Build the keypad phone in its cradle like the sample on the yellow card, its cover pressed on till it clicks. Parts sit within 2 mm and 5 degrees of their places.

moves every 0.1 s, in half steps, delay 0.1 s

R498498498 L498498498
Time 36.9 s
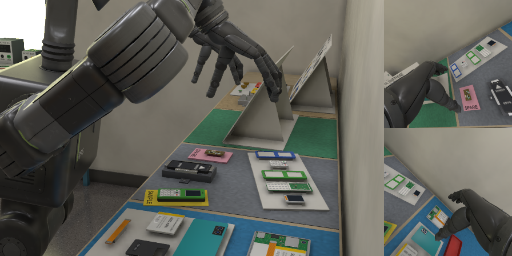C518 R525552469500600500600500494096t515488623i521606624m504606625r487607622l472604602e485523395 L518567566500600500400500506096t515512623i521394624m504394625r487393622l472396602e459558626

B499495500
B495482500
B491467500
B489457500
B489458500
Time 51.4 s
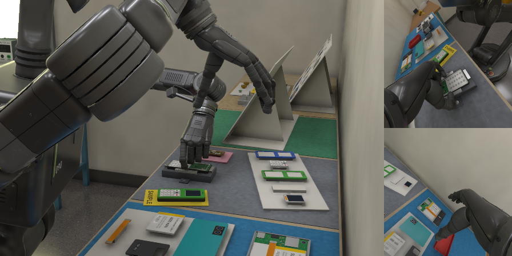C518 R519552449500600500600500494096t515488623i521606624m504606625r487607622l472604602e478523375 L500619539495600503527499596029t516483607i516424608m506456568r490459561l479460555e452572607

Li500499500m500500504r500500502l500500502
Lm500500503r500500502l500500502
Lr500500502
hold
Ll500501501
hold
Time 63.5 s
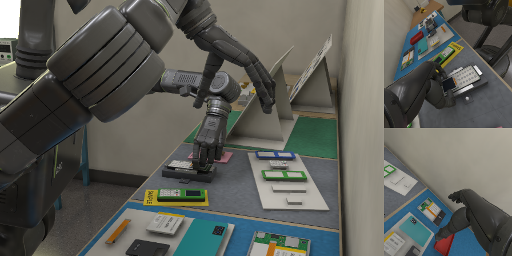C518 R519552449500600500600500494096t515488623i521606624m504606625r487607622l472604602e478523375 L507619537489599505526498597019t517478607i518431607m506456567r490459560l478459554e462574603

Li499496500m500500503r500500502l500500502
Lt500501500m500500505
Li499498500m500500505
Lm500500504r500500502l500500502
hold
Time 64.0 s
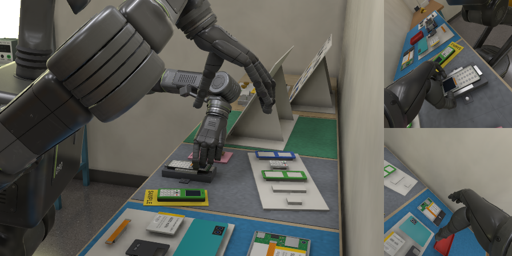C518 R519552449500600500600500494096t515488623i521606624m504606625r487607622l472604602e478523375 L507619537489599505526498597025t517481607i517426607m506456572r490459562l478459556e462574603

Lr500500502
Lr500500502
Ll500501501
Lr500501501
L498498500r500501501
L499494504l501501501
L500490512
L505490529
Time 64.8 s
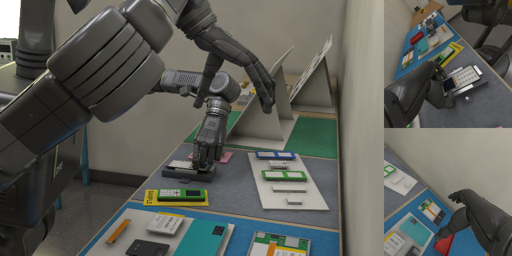C518 R519552449500600500600500494096t515488623i521606624m504606625r487607622l472604602e478523375 L507619537489599505526498597025t517481606i516426607m506456574r490460566l478461559e462574603

L507496540
L506504532
L502508513
L502506500
L503502496
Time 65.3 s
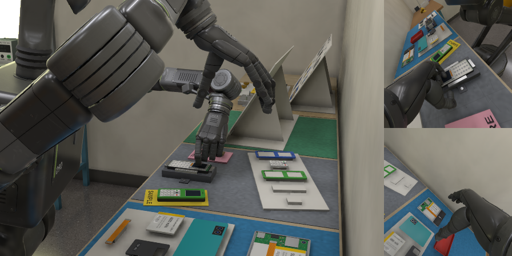C518 R519552449500600500600500494096t515488623i521606624m504606625r487607622l472604602e478523375 L509619544489599505526498597025t517481606i516426607m506456574r490460566l479461559e459573604

L503500496
L503498496
L500490498i500499501
L498482498
L498482498
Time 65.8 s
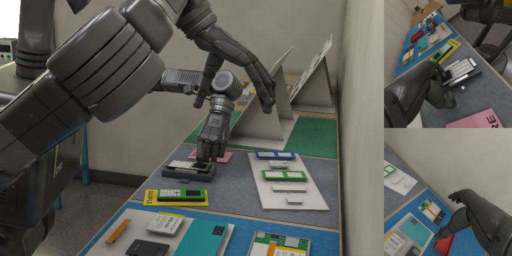C518 R519552449500600500600500494096t515488623i521606624m504606625r487607622l472604602e478523375 L510619544488599505526498597025t517481606i516426607m506456574r490460566l479461559e460574604

hold
hold
hold
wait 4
L500486500500496498500t499502500i499499500
L506476501499492496500
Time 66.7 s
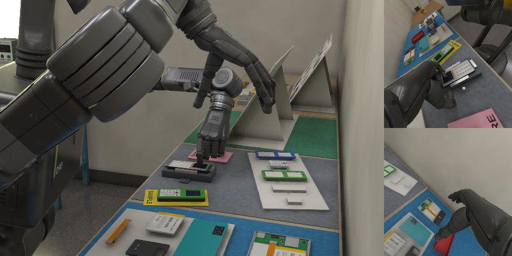C518 R519552449500600500600500494096t515488623i521606624m504606625r487607622l472604602e478523375 L510617543489599505526498597025t517481606i517426608m506456574r490460566l479461559e460573604

L526472503499490494500i500499500
L550478505499490494500
L576486508501490496500
L592494511501490496500e556502472
L599500513501490494500
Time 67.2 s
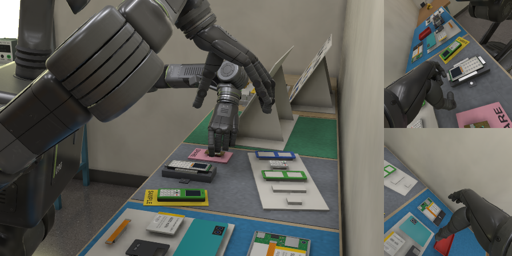C518 R519552449500600500600500494096t515488623i521606624m504606625r487607622l472604602e478523375 L519612545492600504518498598027t516483607i516424608m506456574r490460566l479461559e464573602

L601500513499490494500
L599502513499490494500
L601500513499490494500
L595502512501488494500
L584506510501490494500e553494455
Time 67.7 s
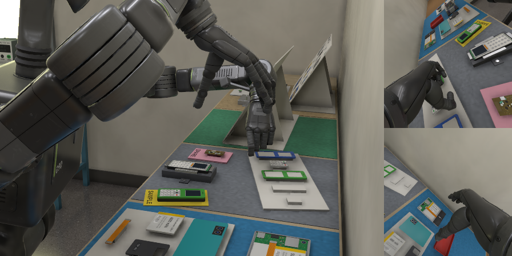C518 R519552449500600500600500494096t515488623i521606624m504606625r487607622l472604602e478522375 L544613548495600502510498600027t516483607i516424608m506456574r490460566l479461559e480574592

L566512508501490492500
L550516507501490492500
L532514504501492494500
L518512501
hold
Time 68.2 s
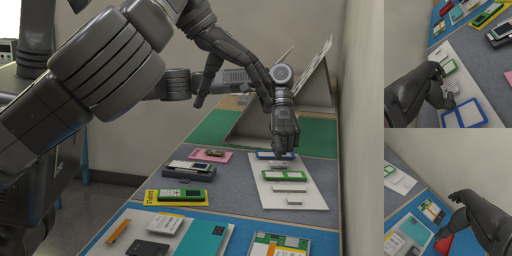C518 R519552449500600500600500494096t515488623i521606624m504606625r487607622l472604602e478523375 L560616551499600502501498600027t516483607i516424608m506456574r490460566l479461559e489574584

hold
hold
hold
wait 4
L500514500
L500528502
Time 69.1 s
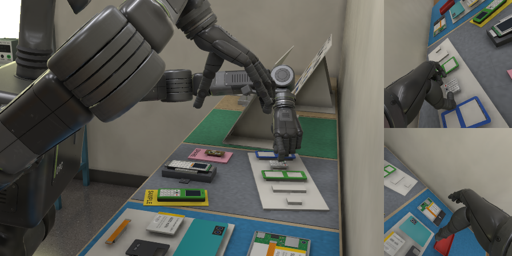C518 R519552449500600500600500494096t515488623i521606624m504606625r487607622l472604602e478523375 L561617551500600502501498600027t516483607i516424608m506456574r490460566l479461559e489575584

L500530502
L500518500
hold
L498500498
hold
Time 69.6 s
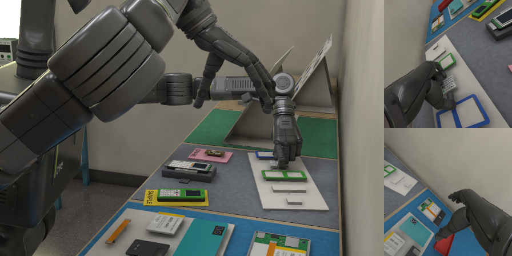C518 R519552449500600500600500494096t515488623i521606624m504606625r487607622l472604602e478523375 L561623551500600502501498600027t516483607i516424608m506456574r490460566l479461559e489577583

hold
Lt501495500i501505500
hold
Li501505500
Lt500498500i500505500
Lt500501500i500502499
Lt500500499i500503498m500500498r500500498l500499498
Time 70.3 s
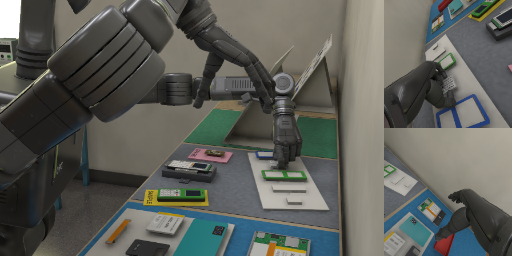C518 R519552449500600500600500494096t515488623i521606624m504606625r487607622l472604602e478523375 L561623551500600502501498600022t517479607i517429608m506456574r490460566l479461559e489577583

Lt500499499m500500497r500500497
Lt500496499i500504499m500500497l501500497
Lm500500497r500500497l500500498
Lt500497499m500500497l500500498
Lm500500497r500499498l500499498
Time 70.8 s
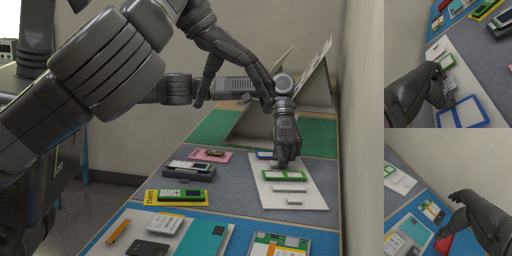C518 R519552449500600500600500494096t515488623i521606624m504606625r487607622l472604602e478523375 L561623551500600502501498600022t517479607i517429608m506456570r491460563l479461557e489577583

hold
hold
Lr499499499
L497498495
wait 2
L498498500
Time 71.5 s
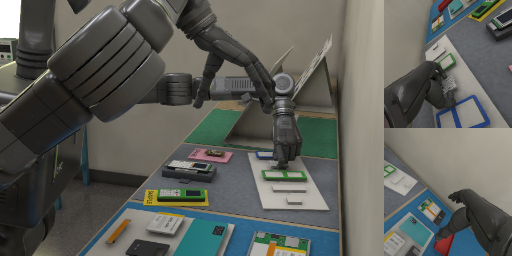C518 R519552449500600500600500494096t515488623i521606624m504606625r487607622l472604602e478523375 L561623551500600502501498600022t517479607i517429608m506456568r490459560l479460555e489577583

hold
L498496500
L498490498
L498484498
L498474498
L496466499
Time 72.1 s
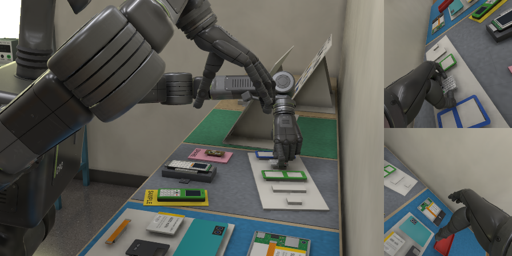C518 R519552449500600500600500494096t515488623i521606624m504606625r487607622l472604602e478523375 L561622551500600502501498600022t517479607i517429608m506456568r490459560l479460555e489577583

L488458498500502500500
L475456493500506500500
L448464486500510500500
L422478479500510500500e448494547
L403492476500510500500
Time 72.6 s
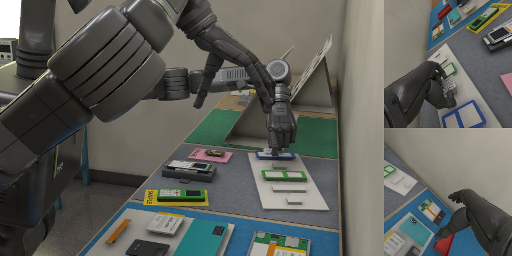C518 R519552449499600500600500494096t515488623i521606624m504606625r487607622l472604602e478523375 L555613549500600503505497600022t517479607i517429608m506456568r490459560l479460555e487574586

L397498475500512500500
L393502474500512502500
L397502475500512502500t498497499i501505499
L395502472498512502500
L397502473498512500500
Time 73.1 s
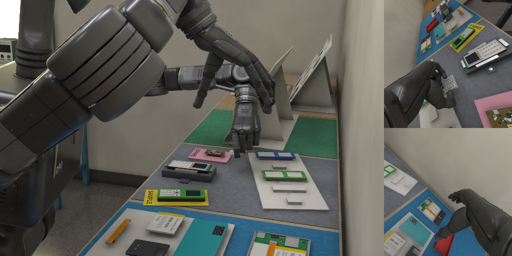C518 R519552449499600500600500494096t515488623i521606624m504606625r487607622l472604602e478523375 L530613544501600503515497599022t516479607i517429608m506456568r490459560l479460555e471574599

L403500476500512500500
L410500479500512500500
L426500480500512502500
L442502485500510502500
L461500489500508502500
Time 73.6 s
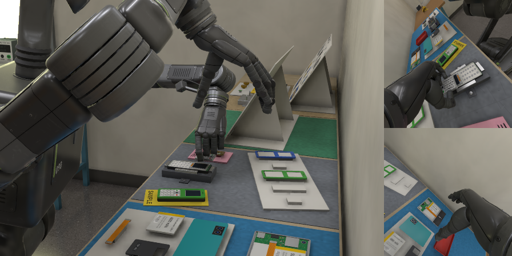C518 R519552449500600500600500494096t515488623i521606624m504606625r487607622l472604602e478523375 L509614538501600502525497597022t515479607i517429609m506456568r490459560l479460555e458573605

L475498493
L487498495500502500500
hold
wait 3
Lt501498498
hold
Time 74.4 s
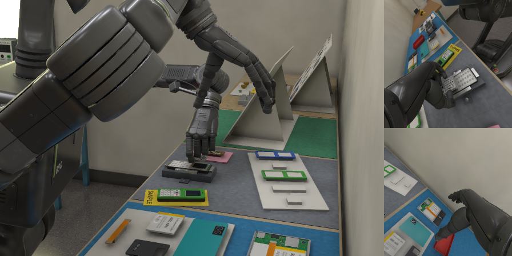C518 R519552449500600500600500494096t515488623i521606624m504606625r487607622l472604602e478523375 L505614538501600502527498596022t515479607i517429609m506456568r490459560l479460555e455572606

hold
L481500503500498502500
L464502507500496502500
L449508511500494502500
L449510513500494502500
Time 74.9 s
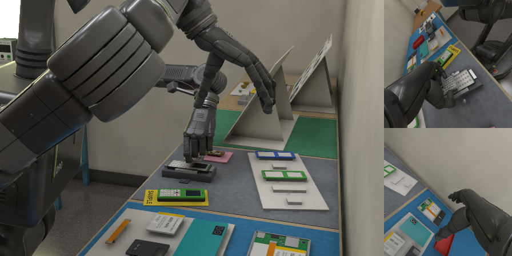C518 R519552449499600500600501494096t515488623i521606624m504606625r487607622l472604602e478523375 L502615538500600502526498597022t517479606i517429609m506456568r490459560l479460555e452571607

L460514509
L477514506
L490512500500500502500
L496508499
hold
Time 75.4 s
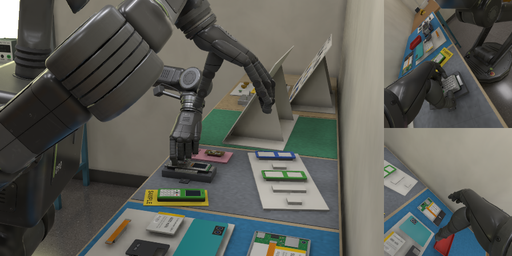C518 R519552449500600500600500494096t515488623i521606624m504606625r487607622l472604602e478523375 L494618540498600502523499597022t517479606i517429609m506456568r490459560l479460555e443568609

hold
hold
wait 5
L498498500500504500500
L500498500498506500500
L500498500498506500500
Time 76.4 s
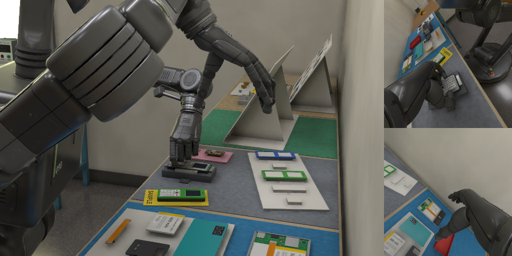C518 R519552449500600500600500494096t515488623i521606624m504606625r487607622l472604602e478523375 L494619541498600502524499597022t517479606i517429609m506456568r490459560l479460555e443569609

hold
hold
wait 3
L498498498t499499500i500503499
Lt500499500i500501500
Lt500501500i500499500
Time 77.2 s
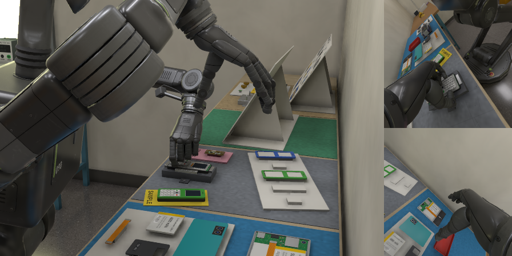C518 R519552449500600500600500494096t515488623i521606624m504606625r487607622l472604602e478523375 L494619541498600501527500596022t517479607i517429609m506456568r490459560l479460555e444569609

Lt500502500i500498500
Lt499503500i500497500
Lt500502500i500496500m500500502r500500502l500500501
Lt500500499i500498499m500500504l500500502
Lm500500505r500500503
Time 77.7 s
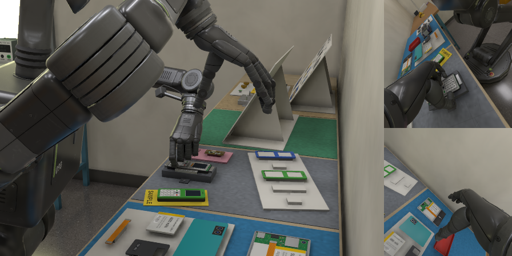C518 R519552449500600500600500494096t515488623i521606624m504606625r487607622l472604602e478523375 L494619541498600501527500596026t516482607i517426609m506456568r490459561l479460555e444569609

Lt500499500m500500504l500500502
Lm500500503r500500502
Lr500500502l500500502
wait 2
L500486498500496500500t499506503i498494503r500501501l501501501
L505474497500492500500
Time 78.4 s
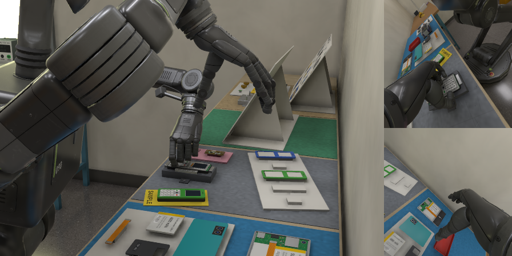C518 R519552449500600500600500494096t515488623i521606624m504606625r487607622l472604602e478523375 L494619541498600501527500596025t516481607i517425608m506456574r490459565l478460559e444569609

L525464495500490498500t499506503r500501501
L550464493500490498500
L579476488500492500500e570512483
L600490486500492500500
L613498485500490498500
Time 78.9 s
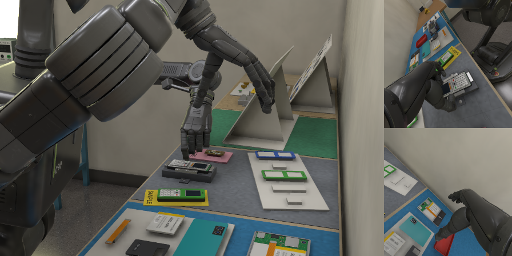C518 R519552449500600500600500494096t515488623i521606624m504606625r487607622l472604602e478523375 L503612540498600500520500598035t515487610i515419611m506456574r490460566l479461559e451570607

L615500483500490498500
L613500484500490498500
L611500484498490498500
L613500484498490498500
L613502485500490498500e578506441
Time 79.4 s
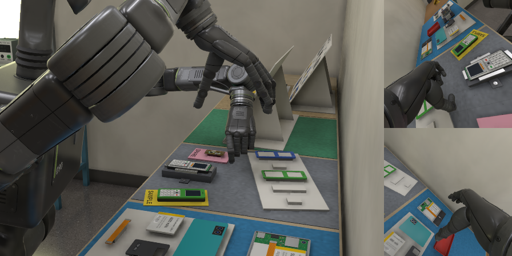C518 R519552449500600500600500494096t515488623i521606624m504606625r487607622l472604602e478523375 L531613536499600500512500599035t515487610i515419611m506456574r490460566l479461559e472575598

L607502485500490498500e575498439
L594504487500490498500
L575512490501490496500
L557518490501490496500
L536518494
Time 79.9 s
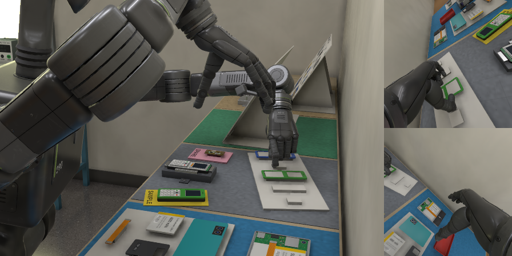C518 R519552449500600500600500494096t515488623i521606624m504606625r487607622l472604602e478522375 L556614533499600499504501600035t515487610i515419611m506456574r490460566l479461559e489575584

L519514495
L507506497
hold
L498498500
hold
hold
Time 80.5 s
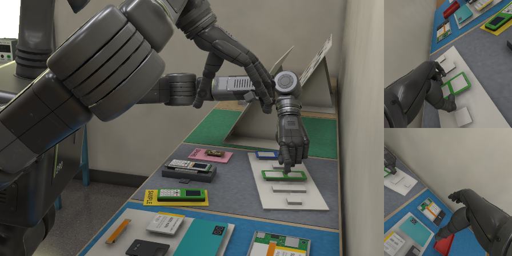C518 R519552449500600500600500494096t515488623i521606624m504606625r487607622l472604602e478522375 L561617532500600499501501600035t515487610i515419611m506456574r490460566l479461559e492576580

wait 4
L500512502
L500526502
L500530502
L498520500
L498508500
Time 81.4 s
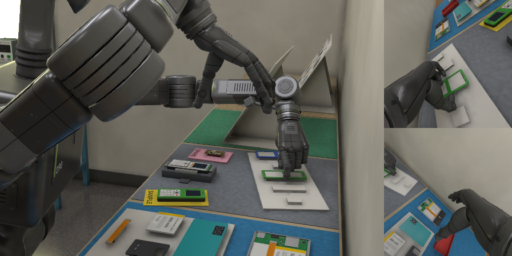C518 R519552449500600500600500494096t515488623i521606624m504606625r487607622l472604602e478522375 L561621533500600499501501600035t515487610i515419611m506456574r490460566l479461559e492578580

hold
hold
Lt501497497i501503497
Lt501495497i501505497
Lt501495497
Lt500496498i500504499
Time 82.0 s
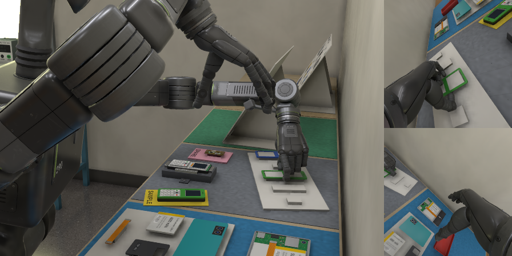C518 R519552449500600500600500494096t515488623i521606624m504606625r487607622l472604602e478522375 L561623533500600499501501600031t516485608i516422609m506456574r490460566l479461559e492579580

Li500501499
Li501503499m500500499r500500499l500500499
Lt500498500m500500497r500500497l500500497
Li500504499
Lm500500497r500500497
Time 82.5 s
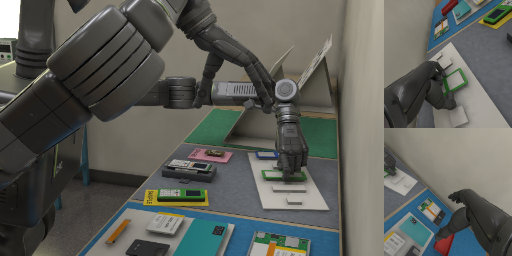C518 R519552449500600500600500494096t515488623i521606624m504606625r487607622l472604602e478522375 L561623533500600499501501600027t516482607i517424607m506456572r490460564l478461558e492579580

Lm500500497r500500497l501499498
Lm500500497
hold
L498494498m500500498r500499499l500500499
L498488498
L498478498
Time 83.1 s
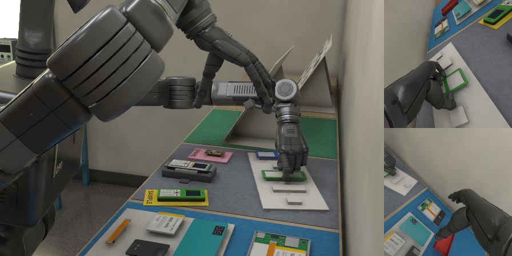C518 R519552449500600500600500494096t515488623i521606624m504606625r487607622l472604602e478522375 L561623533500600499501501600027t516482607i516424607m506456568r490460561l479460555e492579580

L498470500
L494462499
L486456499500504500500
L464458499500508500500e488480520
L435468502500512500500
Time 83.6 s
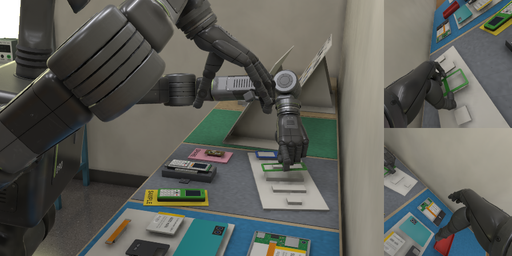C518 R519552449500600500600500494096t515488623i521606624m504606625r487607622l472604602e478522375 L560616533500600499502501600027t516482607i516425607m506456567r490459560l479460555e492577580

L410484503500514500500
L397494505500514500500
L394500502500514500500
L394502502500512502500e434496551
L398504501500514502500
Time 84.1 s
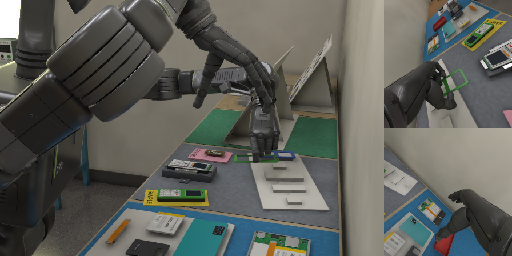C518 R519552449500600500600500494096t515488623i521606624m504606625r487607622l472604602e478523375 L540612534501600500512500599027t516482607i516425607m506456567r490459560l479460555e480575593

L404502502500514502500
L416502503500514502500
L433500502500512502500
L451500501500512500500
L467500500500508500500
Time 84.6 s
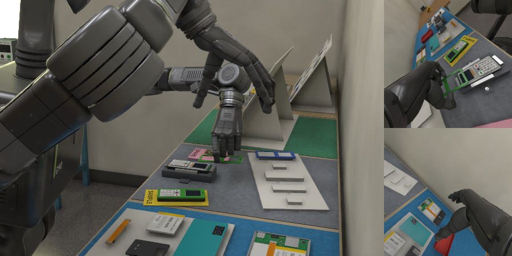C518 R519552449500600500600500494096t515488623i521606624m504606625r487607622l472604602e478523375 L519613535500600500523500597027t516482607i516425607m506456567r490459560l479460555e466574601

L480500498
L492498499500502502500
hold
hold
hold
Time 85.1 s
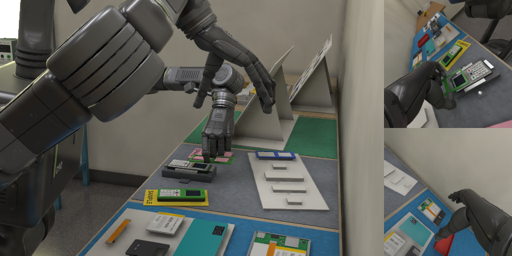C518 R519552449500600500600500494096t515488623i521606624m504606625r487607622l472604602e478523375 L515614535500600499527501596027t516482607i516425607m506456567r490459560l479460555e464574602

hold
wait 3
L486500501502498500500
L470502507504498503500
L451504511503498505500
L443506514503500505500
